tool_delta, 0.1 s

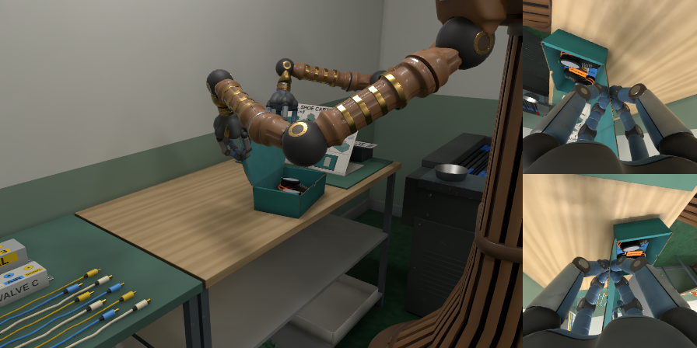R 72 427 1735, -9 90 -42, 23 -40 -89, 2, tips 0 -11 178, 12 1 177, 1 11 178, -11 -1 177. L -75 421 1412, 18 91 36, -75 37 -55, 1, tips 0 10 178, 11 -2 178, 0 -11 178, -12 1 176. Base. Camera 642, 0 33 94, 100 1 0

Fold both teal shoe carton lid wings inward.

R513516499509490518498t500522484i470496478m499466475r532503476 L515487498493491483499t500476483i465503473m500535472r529499479 B500500500
